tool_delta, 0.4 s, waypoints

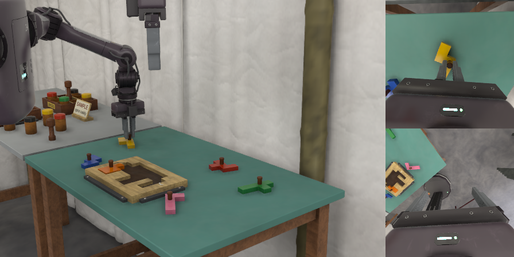R -75 142 977, 0 100 0, 9 0 -100, 110. L -240 539 1830, -1 100 0, 85 0 52, 14. Base. Camera 573, -1 27 96, 100 2 0

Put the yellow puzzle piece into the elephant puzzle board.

R500501500500500500500 L499499463500500500486 B500500500
